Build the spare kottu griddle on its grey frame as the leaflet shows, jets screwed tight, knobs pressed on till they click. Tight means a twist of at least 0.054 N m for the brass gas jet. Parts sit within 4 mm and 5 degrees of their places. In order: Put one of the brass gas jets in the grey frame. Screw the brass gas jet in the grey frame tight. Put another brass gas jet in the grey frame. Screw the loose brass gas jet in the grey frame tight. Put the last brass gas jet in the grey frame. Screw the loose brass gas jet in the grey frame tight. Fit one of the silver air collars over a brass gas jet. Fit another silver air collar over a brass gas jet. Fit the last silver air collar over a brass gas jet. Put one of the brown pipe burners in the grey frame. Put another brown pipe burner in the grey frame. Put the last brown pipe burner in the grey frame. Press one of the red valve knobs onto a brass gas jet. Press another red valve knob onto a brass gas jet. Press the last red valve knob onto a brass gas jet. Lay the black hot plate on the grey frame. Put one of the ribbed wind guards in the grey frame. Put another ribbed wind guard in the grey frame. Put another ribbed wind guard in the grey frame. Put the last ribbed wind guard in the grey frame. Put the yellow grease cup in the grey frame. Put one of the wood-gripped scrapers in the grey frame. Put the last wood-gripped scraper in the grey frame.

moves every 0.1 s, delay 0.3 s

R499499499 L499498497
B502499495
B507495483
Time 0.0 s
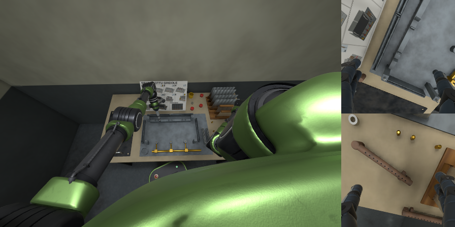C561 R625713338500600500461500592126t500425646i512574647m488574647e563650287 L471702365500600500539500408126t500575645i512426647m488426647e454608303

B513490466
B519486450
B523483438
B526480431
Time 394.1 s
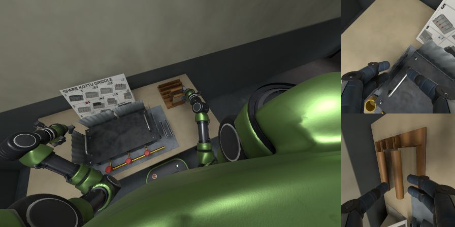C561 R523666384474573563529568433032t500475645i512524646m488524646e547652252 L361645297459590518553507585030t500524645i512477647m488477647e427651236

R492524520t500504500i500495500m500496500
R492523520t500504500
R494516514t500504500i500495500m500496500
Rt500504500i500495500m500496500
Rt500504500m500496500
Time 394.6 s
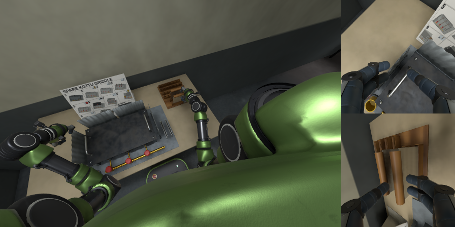C561 R521672389473573563528568432026t500477645i512521646m488522646e547653257 L361645297459590518553507585030t500524645i512477647m488477647e427651236

Rt500499500i500495500m500496500
Ri500501500m500496500
Rt500505499i500497499m500498500
Rt500514495i500491496m500493497
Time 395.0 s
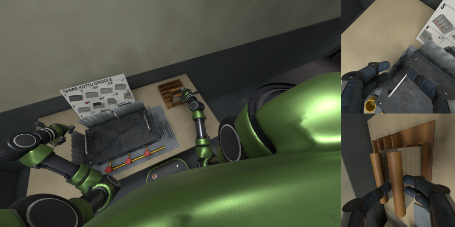C561 R520675391473573563528568433020t500481645i512517647m488518646e547653258 L361645297459590518553507585030t500524645i512477647m488477647e427651236

R501497499t500521491i500485494m500488495
R501489498t500521491i500483494m500485494
R501478498i500483493
R501469498500499500500t500518492m500484494
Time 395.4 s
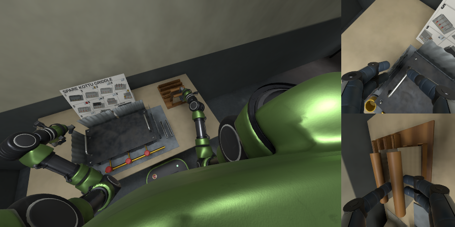C561 R520675391473573562528568432016t500483644i512516646m488517646e547653258 L361645297459590518553507585030t500524645i512477647m488477647e427651236

R501464496500497500500i500482493
R497465487500491500500
R491468476500483500500
R482476460500473500500
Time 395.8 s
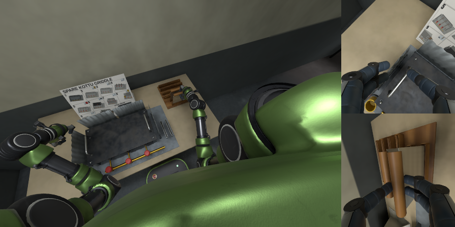C561 R520667391472573562529568433016t500484644i512516647m488517646e547653259 L361645297459590518553507585030t500524645i512477647m488477647e427651236

R475482448500464499500
R471489440499457499500
R470493438499454499500
R470498439499453499500
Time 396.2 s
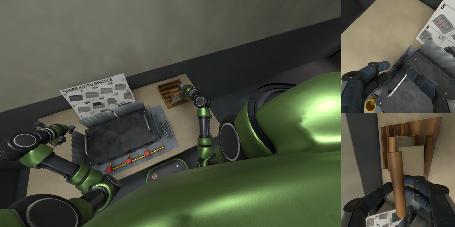C561 R515658380458574553546567442016t500484644i512516647m488517646e546653257 L361645297459590518553507585030t500524645i512477647m488477647e427651236

R470501441499452499500
R469503441499452499500
R468505440499452499500
R468508439500454499500
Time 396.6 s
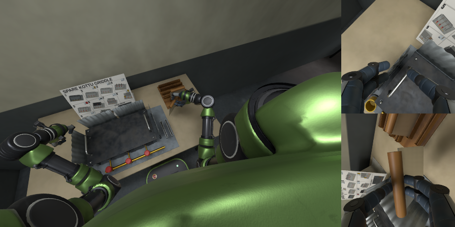C561 R504657359439575524570566473016t500484644i512516647m488517646e546653258 L361645297459590518553507585030t500524645i512477647m488477647e427651236

R468511440500458499500
R474515451499466500500
R481516464499474500500
R490513480499485500500
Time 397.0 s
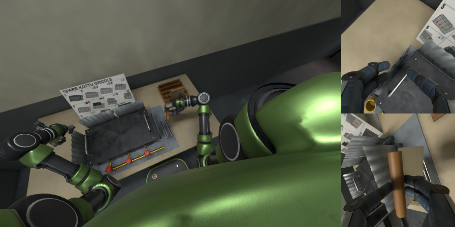C561 R493660338437577490576564513016t500484644i512516647m488517646e547653263 L361645297459590518553507585030t500524645i512477647m488477647e427651236

hold
hold
R501499499500499500500
hold
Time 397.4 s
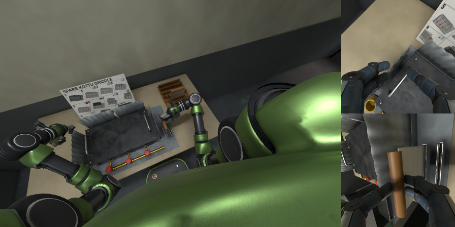C561 R488665328441577475571564530016t500484644i512516647m488517646e547653264 L361645297459590518553507585030t500524645i512477647m488477647e428651236

Rt500517493m500483493
hold
R500501499500500499500
R500503499500501498500
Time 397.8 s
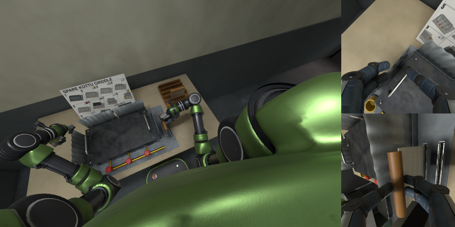C561 R488665328441577475571564530016t500484644i512516647m488517646e547653264 L361645297459590518553507585030t500524645i512477647m488477647e427651236

R500504498
R501505499
R501505499
R501506499
R501506499
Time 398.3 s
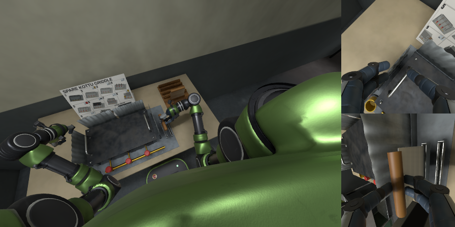C561 R488666328442578475572563530016t500484644i512516647m488517646e547653264 L361645297459590518553507585030t500524645i512477647m488477647e427651236

R501506499
R501506499
R501506499
R501506499
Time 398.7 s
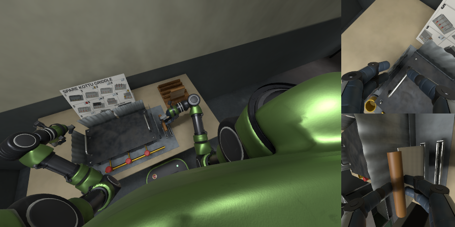C561 R488669328442578475572563530016t500483644i512516647m488517646e547653263 L361645297459590518553507585030t500524645i512477647m488477647e427651236

R501506499
R501506499
R501506499
R501506499
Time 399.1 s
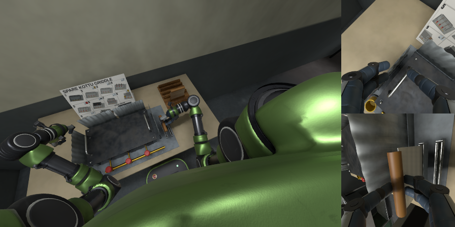C561 R488671328442578475572563530016t500483644i512516646m488517646e547653263 L361645297459590518553507585030t500524645i512477647m488477647e427651236

R501506499
R501505499
R501505499
R501506499
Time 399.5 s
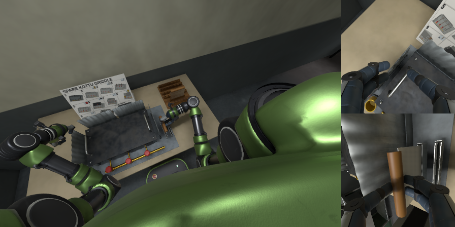C561 R488673328442578475572563530016t500483644i512516646m488517646e547653262 L361645297459590518553507585030t500524645i512477647m488477647e427651236

R501506499
hold
R501499499
hold
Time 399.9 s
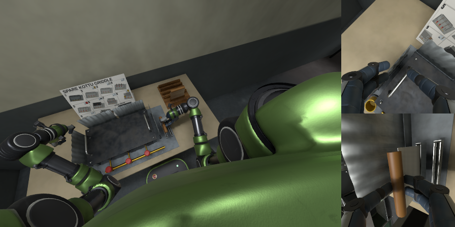C561 R488676328442578475572563530016t500483644i512516646m488517646e547653262 L361645297459590518553507585030t500524645i512477647m488477647e427651236

hold
hold
hold
hold
Rt500513495i500486494m500486494
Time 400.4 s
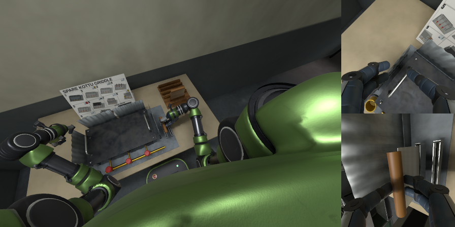C561 R488676328442578475572563530016t500483644i512516646m488516646e547653262 L361645297459590518553507585030t500524645i512477647m488477647e427651236

Rt500505498i500494498m500495498
Rt500499500i500501500m500501500
Rt500498500i500502500m500502500
Rt500497500i500503500m500503500
Ri500503500m500503500
Rt500498500
Ri500503500m500502500
R501499500t500498501
R507491502m500501500
R514482506t500497501i500503500m500503500
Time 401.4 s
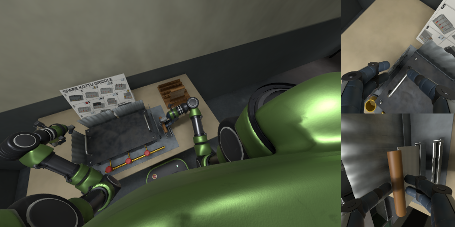C561 R488676328442578475572563530025t500479645i512520647m488521646e547653262 L361645297459590518553507585030t500524645i512477647m488477647e427651236

R522474515500507500500i500502500
R526471524500515500500
R529474539500526499500t500499500
R529479551501535499500
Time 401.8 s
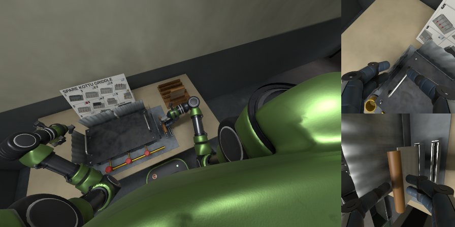C561 R491672329442578475572563529029t500476646i512523647m488523646e547653264 L361645297459590518553507585030t500524645i512477647m488477647e427651236

R527486560501542499500
R525491563501545499500
R523494564501547499500
R522496564501548499500
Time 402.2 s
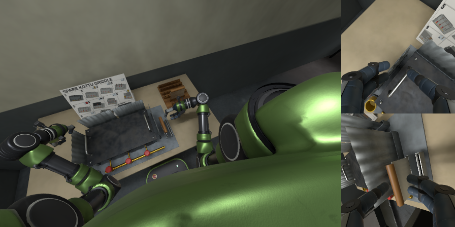C561 R500664343438578494578562506032t500475646i512524647m488524646e546653264 L361645297459590518553507585030t500524645i512477647m488477647e427651236

R521498565501548499500
R520500566501548499500
R520502567501546499500
R519504565501543499500
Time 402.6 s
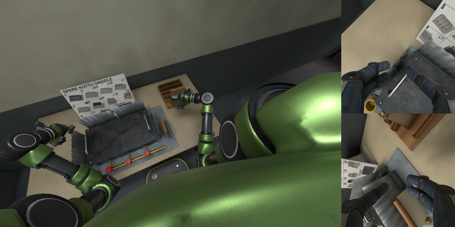C561 R507662366445579526571561464032t500475646i512524647m488524646e546653263 L361645297459590518553507585030t500524645i512477647m488477647e427651236

R515507555502535499500
R511510541502526499500
R506509523502516499500
hold
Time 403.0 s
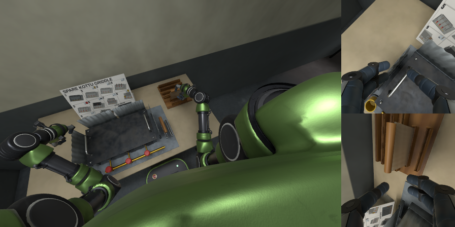C561 R515663389466580549544560433032t500475646i512524647m488524646e546653268 L361645297459590518553507585030t500524645i512477647m488477647e427651236

hold
R500500499
hold
R500501500
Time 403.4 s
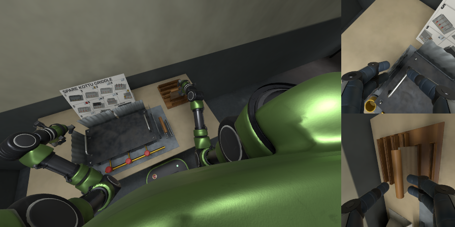C561 R517666398476579556531561427032t500475646i512524647m488524646e546653270 L361645297459590518553507585030t500524645i512477647m488477647e427651236

R498508505500500501500
R496517512t500504500i500496500m500497500
R494524517t500505500i500495500m500495500
R493525517t500505500i500495500
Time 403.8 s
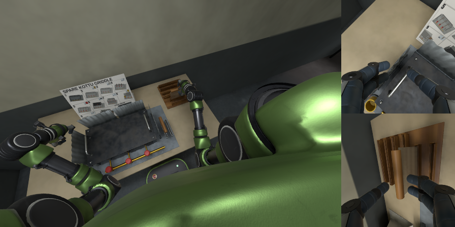C561 R517666398477579556531561427032t500475646i512524647m488524646e546653271 L361645297459590518553507585030t500524645i512477647m488477647e427651236

R495518512t500505500i500495500m500495500
Rt500505500i500495500m500495500
R500502501t500503500i500495500m500495500
Rt500501500i500499500m500499500
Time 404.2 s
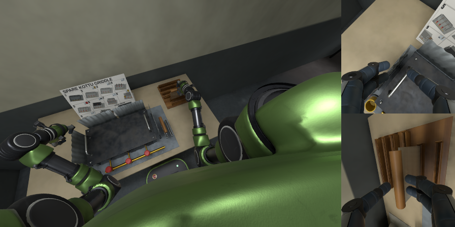C561 R515674403476579556531561427022t500480646i512519647m488520646e545653275 L361645297459590518553507585030t500524645i512477647m488477647e427651236

Rt500509496i500494497m500495498
Rt500517493i500488495m500490496
Rt500523489i500483493m500485494
R501499500t500521490m500485494
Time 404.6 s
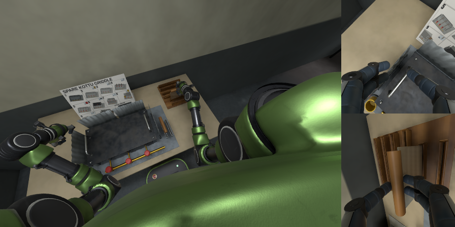C561 R514675404476579556531561427019t500481646i512517647m488517647e545653275 L361645297459590518553507585030t500524645i512477647m488477647e427651236

R501490500
R500480500
R500469501t500519491
R500465500
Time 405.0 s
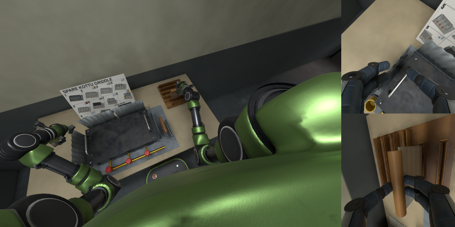C561 R514675404476579556531561427016t500484644i512517646m488517646e545653275 L361645297459590518553507585030t500524645i512477647m488477647e427651236

R500464500
R501466499
R501475499
R501485499
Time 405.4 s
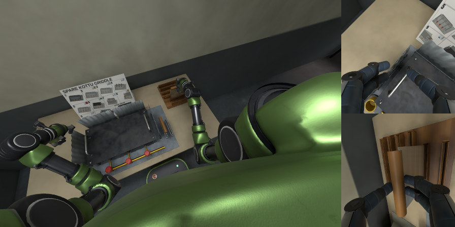C561 R514665405476579556531561427016t500484644i512517647m488517646e545653278 L361645297459590518553507585030t500524645i512477647m488477647e427651236

Rt500518492i500482493m500483493
hold
hold
hold
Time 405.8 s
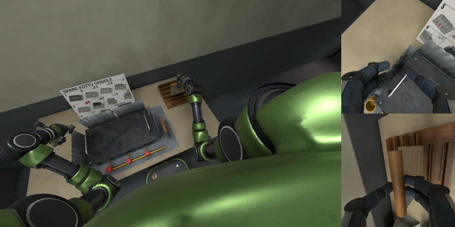C561 R514658405476579556531561427016t500484644i512517647m488517646e545653279 L361645297459590518553507585030t500524645i512477647m488477647e427651236

B500492500
B500477500
B500460499
R507501502500499501500 B500451499
R508501502 B500450499
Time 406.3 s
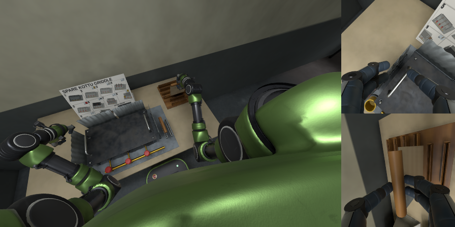C561 R515658405477579556531561427016t500484644i512517647m488517646e547653280 L362646298460590518553506585030t500524645i512477647m488477647e430651237

B500459499
B500474500
hold
hold
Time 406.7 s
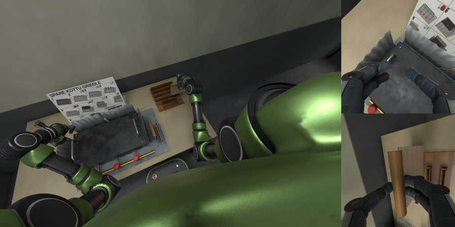C561 R513659404475579556531561427016t500484644i512517647m488517646e542653278 L360644297459589517553508585030t500524645i512477647m488477647e425651235

hold
hold
hold
hold
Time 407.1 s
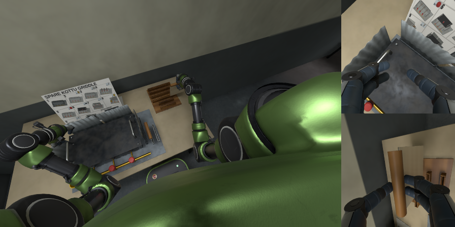C561 R514658405476579556532561428016t500484644i512517647m488517646e546653280 L361645297460590518552507585030t500524645i512477647m488477647e428651236

hold
hold
hold
hold
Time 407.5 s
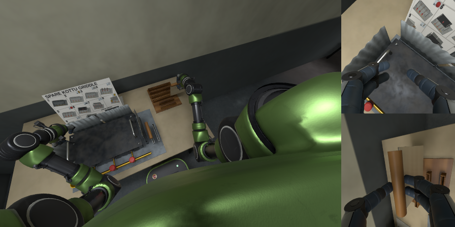C561 R514659405475579556531561427016t500484644i512517647m488517646e544653279 L361645297459590518553507585030t500524645i512477647m488477647e427651235

hold
hold
R497499489500495500500
R491499477500490500500
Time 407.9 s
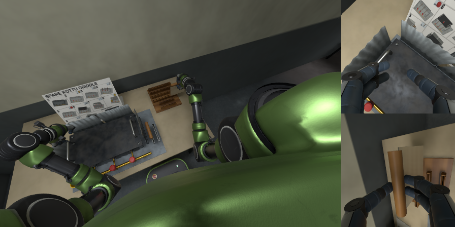C561 R514658405476579556531561427016t500484644i512517647m488517646e545653279 L361645297459590518553507585030t500524645i512477647m488477647e428651236

R482499458501481500500
R475498444501474501500
R470498433501467501500t500517493i500482492
R468498430501462501500
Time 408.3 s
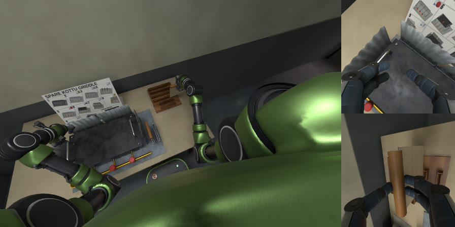C561 R511659398470579553538561431016t500484644i512517647m488517646e545653275 L361645297459590518553507585030t500524645i512477647m488477647e427651236

R467499429501459501500
R467499429500457502500
R466499429500456502500
R466500429500455502500
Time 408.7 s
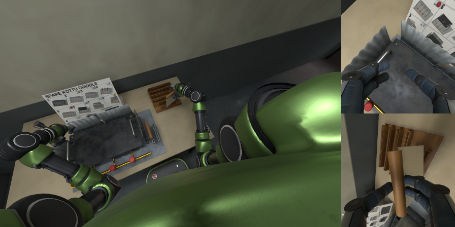C561 R500658376451578538562562452016t500484644i512517646m488517646e547653265 L361645297459590518553507585030t500524645i512477647m488477647e427651236

R466501429500456501500
R466503429499457501500
R466505429499460501500
R467508432499463501500
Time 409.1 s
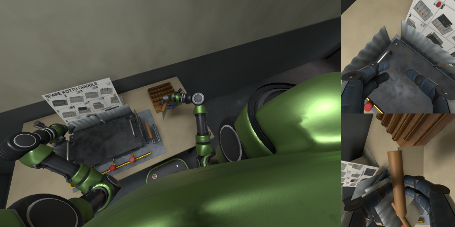C561 R488659351437577510577563489016t500484644i512517646m488517646e547653262 L361645297459590518553507585030t500524645i512477647m488477647e427651236

R473512443499470501500
R481514458499477501500
R490511476
R496506489
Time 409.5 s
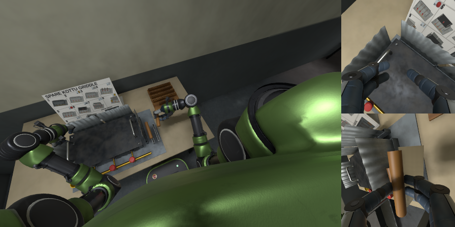C561 R477661328439577483574564522016t500484644i512517646m488517646e548653262 L361645297459590518553507585030t500524645i512477647m488477647e427651236

R500501497499498500500
R501500499
R501499499
hold
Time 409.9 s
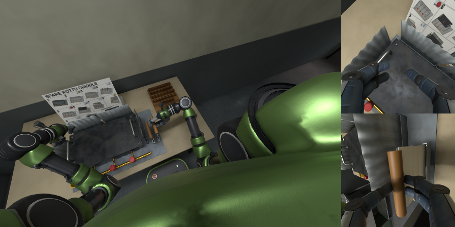C561 R474664322441577475571564529016t500484644i512517646m488517646e549653262 L361645297459590518553507585030t500524645i512477647m488477647e427651236

R500500499500500499500
R499502499501500498500
R499504499
R500506499
R501506499
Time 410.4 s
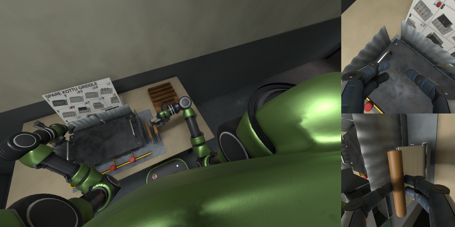C561 R474665322441577475571564530016t500484644i512517646m488517646e548653262 L361645297459590518553507585030t500524645i512477647m488477647e427651236

R501506499
R501506499
R501506499
R501506499
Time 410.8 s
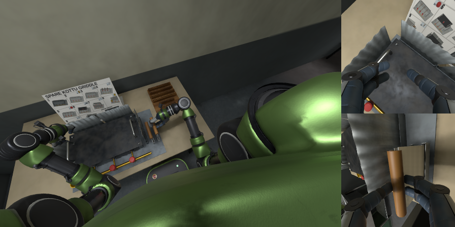C561 R474667322442578475572563530016t500484644i512517646m488517646e549653262 L361645297459590518553507585030t500524645i512477647m488477647e427651236

R501506500
R501506500
R501506500t500517493i500482492m500482492
R501506499
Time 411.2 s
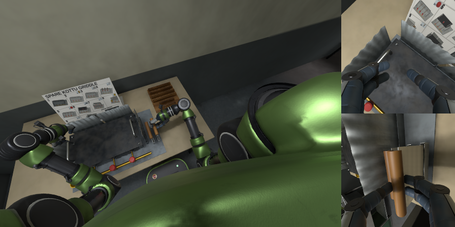C561 R474669322442578475572563530016t500484644i512517646m488517646e549653261 L361645297459590518553507585030t500524645i512477647m488477647e427651236

R501506499
R500505499
R500505499
R501506499
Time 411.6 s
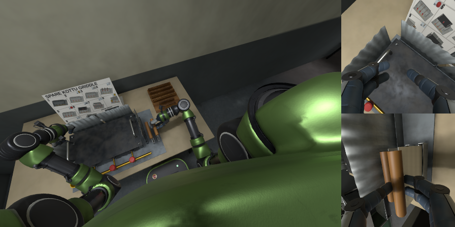C561 R474672322442578475572563530016t500484645i512516646m488517646e549653261 L361645297459590518553507585030t500524645i512477647m488477647e427651236

R501506499
R501506499
R501505499
R501504499
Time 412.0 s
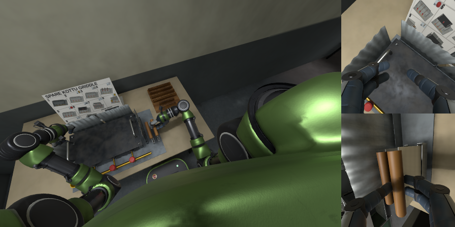C561 R474674322442578475572563530016t500484645i512516646m488517646e549653261 L361645297459590518553507585030t500524645i512477647m488477647e427651236

hold
R501499499
hold
hold
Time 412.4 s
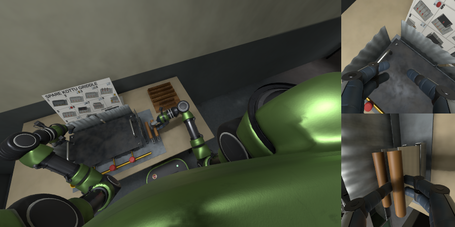C561 R474676322442578475572563530016t500483645i512516646m488516646e549653260 L361645297459590518553507585030t500524645i512477647m488477647e427651236

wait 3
Rt500513496i500488496m500488496
Rt500504499i500496499m500496499
Rt500499500i500501500m500501500
Rt500498500i500502500m500502500
Rt500497500i500503500m500503500
Rm500503500
hold
Rt500498500i500502500
Rt500498500i500502500m500501500
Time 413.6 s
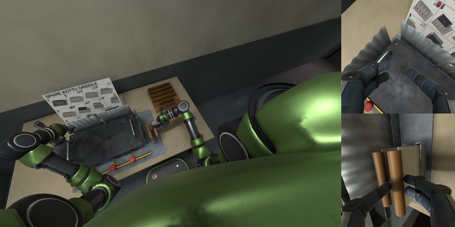C561 R474676322442578475572563530023t500479645i512519646m488520646e549653260 L361645297459590518553507585030t500524645i512477647m488477647e427651236

Ri500502500m500501500
R502497500t500499500m500501500
R509489503t500499500i500501500
R518479507501500499500t500499500i500501500m500501500
R530470515504504497500i500501500
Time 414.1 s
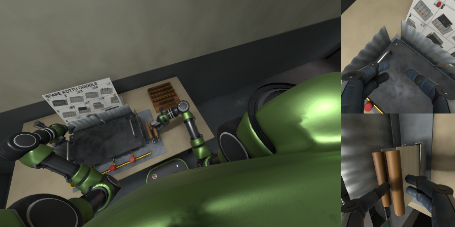C561 R474676322442578475572563530027t500477645i512521647m488521646e549653260 L361645297459590518553507585030t500524645i512477647m488477647e427651236

R540467523507507494500
R550468531510512491500m500501500
R556472537513514489500
R559476541514517487500
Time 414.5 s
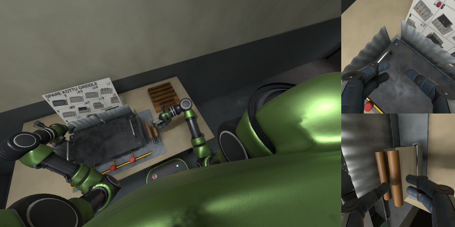C561 R480669325443579478574561530029t500476645i512522647m488522646e548653261 L361645297459590518553507585030t500524645i512477647m488477647e427651236

R559478543515518485500
R559480544515519483500
R559481544515519481500
R559482544514520481500
